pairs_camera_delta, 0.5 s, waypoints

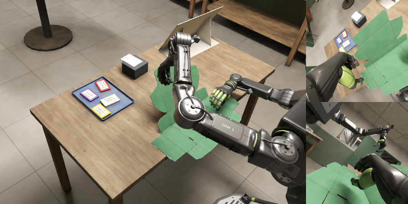R 335 27 1518, -51 86 -6, -33 -26 -91, 30, tips 15 24 125, 21 69 126, 4 70 126, -12 70 121, -28 71 109. L 93 -87 1272, 22 87 45, 65 21 -73, 41, tips 15 -18 124, 21 -75 125, 3 -75 125, -12 -75 122, -28 -77 109. Base. Camera 1921, 5 -72 -69

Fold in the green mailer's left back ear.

R: position x=-27 y=-21 z=-16 rotation rx=+21.1 ry=+20.7 rz=-10.2 grip=-1 thumb thumb_x=+0 thumb_y=+0 thumb_z=-1 index index_x=+0 index_y=+0 index_z=+0 middle middle_x=+0 middle_y=-1 middle_z=-1 ring ring_x=+0 ring_y=+0 ring_z=+0 little little_x=+0 little_y=+0 little_z=+0 | L: position x=-45 y=+101 z=+48 rotation rx=+10.0 ry=-1.5 rz=+9.4 grip=+29 thumb thumb_x=+0 thumb_y=+15 thumb_z=+0 index index_x=+0 index_y=-15 index_z=+0 middle middle_x=+1 middle_y=-15 middle_z=+0 ring ring_x=+0 ring_y=-15 ring_z=+0 little little_x=+0 little_y=-14 little_z=+0 | base forward=+0 left=+0 turn_left=+0.0
